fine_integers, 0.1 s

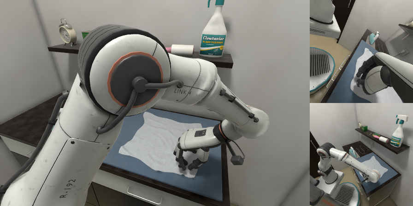R 172 -446 49, 3 2 -100, 76 65 3, 3, tips 22 58 174, 34 83 178, 8 82 177, -14 56 86, -31 56 78. Camera -129 -153 578, 77 -37 -51, -43 -90 0
17231,-44643,4932,13003,28387,452,329,2189,5753,17410,3354,8257,17770,823,8167,17696,-1359,5617,8622,-3081,5611,7755

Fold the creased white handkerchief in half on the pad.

17006,-44885,3480,12990,28392,396,2487,2032,4331,17587,3418,8942,17850,773,8945,17842,-1367,5656,9038,-3064,5583,8038
